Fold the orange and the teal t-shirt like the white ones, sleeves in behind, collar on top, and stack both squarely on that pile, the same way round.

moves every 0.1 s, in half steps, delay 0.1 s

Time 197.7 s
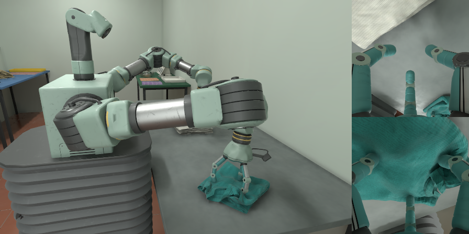C519 R548613401487598487432482429105t500436646i551529647m449529646e527529348 L534595509500600500598500521056t500536647i531483647m469482647e472516539

R491498492
R493498492502500499500t500496500i504503500m496503500
R491498492i503502500m497502500
R491498492502500499500t500496500i505503500m495503500
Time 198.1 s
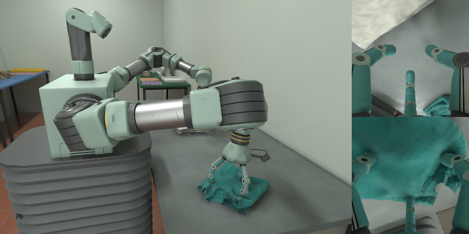C519 R547613400489599488432484429114t500432646i555532647m445532646e527529346 L534595509500600500598500521056t500536647i531483647m469482647e472516539

R491498492t500498500i503502500m497502500
R493498492501500497500t500496500i505503500m495503500
R492498494i503502500m497502500
R492498494t500495500i505503500m495503500
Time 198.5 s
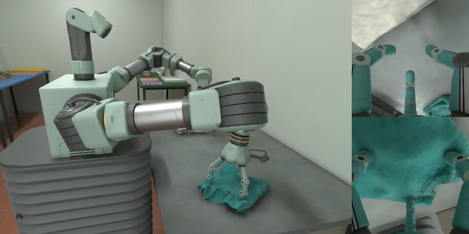C519 R546613399489599489432485429123t500427646i559534647m441534647e526529344 L534595509500600500598500521056t500536647i531483647m469482647e472516539

R492498494t500497500i503502500m497502500
R493498492502500499500t500495499i505503500m495503500
R493500492t500496499
R491500492t500494499i505502500m496502500
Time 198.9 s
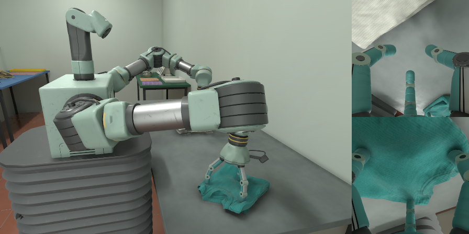C519 R545613398490599489432485429135t500422646i564537647m436537647e526528343 L534595509500600500598500521056t500536647i531483647m469482647e472516539

R492498494t500497500i503501500
R492498494501500497500t500497501i504502500m496502500
R494498494t500501501
Rt500502502
